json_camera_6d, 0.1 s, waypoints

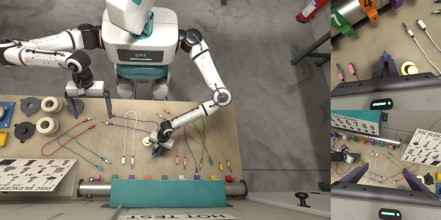R -306 22 849, -6 71 70, -100 1 -10, 128. L -58 257 1177, -26 65 71, -91 -42 5, 15. Base. Camera 1214, 9 -32 -94
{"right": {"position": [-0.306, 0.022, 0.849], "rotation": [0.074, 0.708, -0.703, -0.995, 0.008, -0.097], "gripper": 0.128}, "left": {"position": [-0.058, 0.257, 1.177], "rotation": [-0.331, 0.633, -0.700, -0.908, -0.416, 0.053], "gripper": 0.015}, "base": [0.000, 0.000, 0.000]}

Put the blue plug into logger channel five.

{"right": {"position": [-0.306, 0.022, 0.850], "rotation": [0.073, 0.708, -0.702, -0.995, 0.007, -0.097], "gripper": 0.128}, "left": {"position": [-0.051, 0.244, 1.130], "rotation": [-0.324, 0.637, -0.700, -0.911, -0.408, 0.050], "gripper": 0.000}, "base": [0.000, 0.000, -0.001]}
